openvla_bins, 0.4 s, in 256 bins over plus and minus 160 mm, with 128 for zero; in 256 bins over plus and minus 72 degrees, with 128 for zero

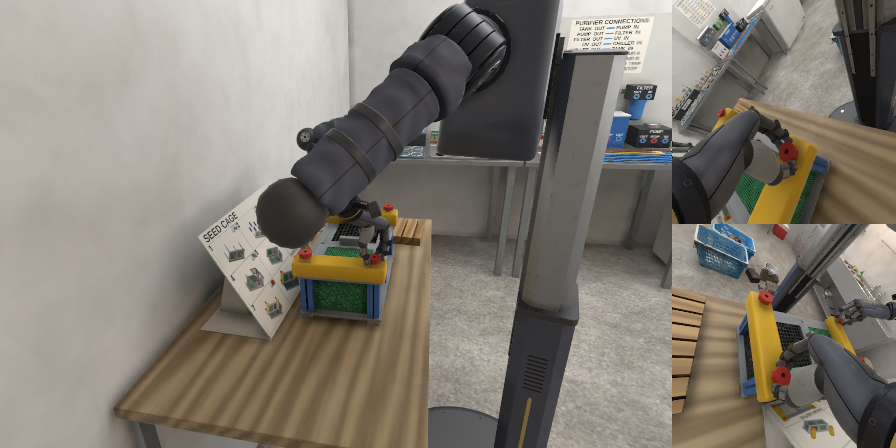R -2 -64 1318, 3 92 40, 66 28 -70, 24, tips 15 27 124, 24 65 125, 7 67 125, -10 42 57, -22 42 51. L 90 78 979, 3 92 40, -76 28 -58, 24, tips 16 -25 124, 24 -64 126, 6 -63 125, -10 -41 57, -21 -40 52. Base. Camera 647, -3 -92 -40

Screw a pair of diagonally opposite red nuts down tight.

128 128 128 131 203 160 23 128 128 128 128 128 128 128 128 128 128 128 128 128 128 128 129 128 128 130 187 154 22 128 127 127 128 128 128 128 128 128 128 127 127 128 128 128 128 128 128
